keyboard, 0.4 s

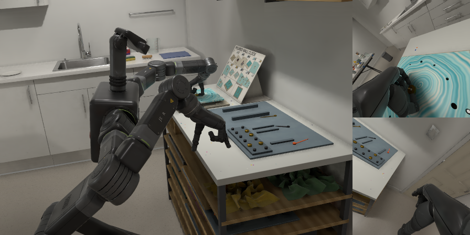R 78 459 940, 0 100 0, 100 0 9, 65, tips 15 -9 124, 15 99 126, 7 44 74, -10 40 66, -21 39 60. L 77 608 1929, 0 100 1, 84 0 -54, 15, tips 18 -26 107, 17 -68 108, 6 -44 74, -10 -40 66, -21 -39 60. Base. Camera 645, -3 36 93, 100 7 0

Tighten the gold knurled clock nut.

R> x1 L> x5 thumb 1 0 0 index 2 7 0
